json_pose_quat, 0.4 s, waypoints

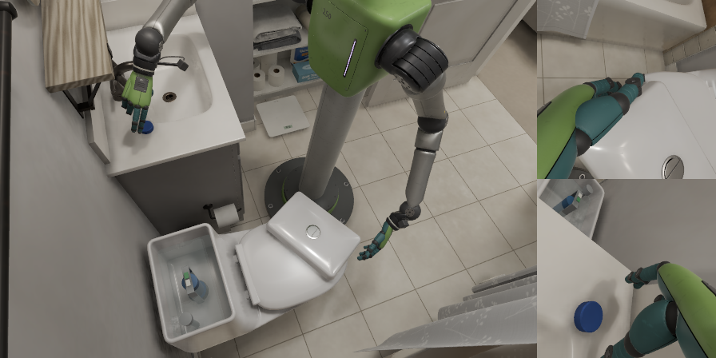R 652 -260 543, 32 -23 -92, 60 80 1, 96, tips 17 -11 123, 24 105 125, 7 106 125, -10 40 69, -22 39 60. L 213 415 144, 67 -63 -39, -35 -73 58, 17, tips 69 -87 86, 30 -116 117, 6 -123 124, -19 -117 118, -43 -99 102. Camera 759 495 1364, -31 -36 -88, -79 61 3
{"right": {"position": [0.652, -0.260, 0.543], "rotation": [0.193, 0.309, 0.930, -0.059], "gripper": 0.096, "thumb": [0.017, -0.011, 0.123], "index": [0.024, 0.105, 0.125], "middle": [0.007, 0.106, 0.125], "ring": [-0.010, 0.040, 0.069], "little": [-0.022, 0.039, 0.060]}, "left": {"position": [0.213, 0.415, 0.144], "rotation": [0.363, 0.834, -0.032, 0.414], "gripper": 0.017, "thumb": [0.069, -0.087, 0.086], "index": [0.030, -0.116, 0.117], "middle": [0.006, -0.123, 0.124], "ring": [-0.019, -0.117, 0.118], "little": [-0.043, -0.099, 0.102]}}

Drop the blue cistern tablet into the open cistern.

{"right": {"position": [0.655, -0.261, 0.509], "rotation": [0.189, 0.309, 0.930, -0.058], "gripper": 0.080, "thumb": [0.015, 0.004, 0.126], "index": [0.024, 0.096, 0.126], "middle": [0.007, 0.096, 0.126], "ring": [-0.010, 0.040, 0.064], "little": [-0.021, 0.039, 0.059]}, "left": {"index": [0.031, -0.116, 0.118], "middle": [0.005, -0.123, 0.124]}}
